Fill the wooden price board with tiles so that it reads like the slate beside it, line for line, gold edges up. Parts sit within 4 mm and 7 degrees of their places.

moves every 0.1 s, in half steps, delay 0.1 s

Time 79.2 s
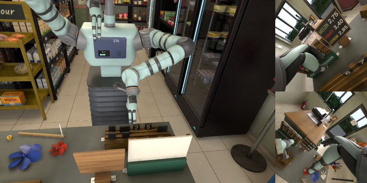C532 R462539412500600500514500401080t513490603i518589604m503590605e385505447 L496629394502599489484511598019t513477604i517444605m503445605e556557445

L469558580491498498500t499500500i500499500m501500500
L472562570491498498500i500499500m500499500e470556483
L480558551493500499500i500498501e469552488
L490546525496500499500t500502501
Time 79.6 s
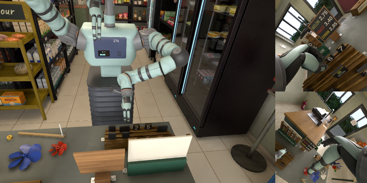C532 R462539412500600500514500401080t513490603i518589604m503590605e385505447 L489643410503598482483518597018t513476604i518445605m503445605e551568441

L497530510
L500514503
hold
hold
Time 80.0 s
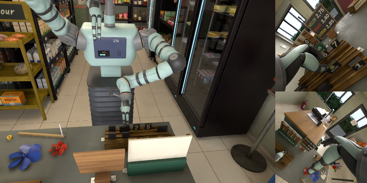C532 R462539412500600500514500401080t513490603i518589604m503590605e385505447 L489649412504598481483520596020t513477604i518445605m503445605e548575441

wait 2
L499514502
L499528502t500497500i500503500m500503500
L500532500t500495500i500505500m500505500e499538507
L502530501500498500500t500495500i500505500e506544512
